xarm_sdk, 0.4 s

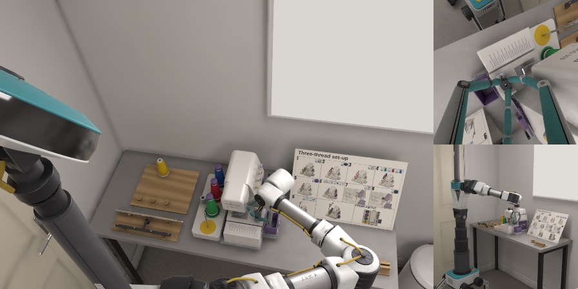R 513 -283 877, 12 26 -96, 90 38 22, 19, tips 0 -17 198, 17 4 199, -8 12 197. Base. Camera -278 -298 2281, 63 11 -77, 7 -99 -9
arm.set_servo_cartesian([512.7, -282.5, 876.5, 167.1, -10.6, 115.6])
arm.set_gripper_position(94)
arm.move_thumb(0.0, -16.7, 198.2)
arm.move_index(16.6, 3.5, 199.0)
arm.move_middle(-8.5, 11.8, 196.9)
base.move(0.0, 0.0, 0.0)

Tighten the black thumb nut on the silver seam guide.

arm.set_servo_cartesian([512.4, -281.7, 875.8, 182.0, -16.6, 59.7])
arm.set_gripper_position(22)
arm.move_thumb(0.0, -5.5, 194.8)
arm.move_index(-3.3, 4.5, 193.0)
arm.move_middle(-3.5, -6.4, 193.8)
base.move(-0.1, 0.1, 0.0)
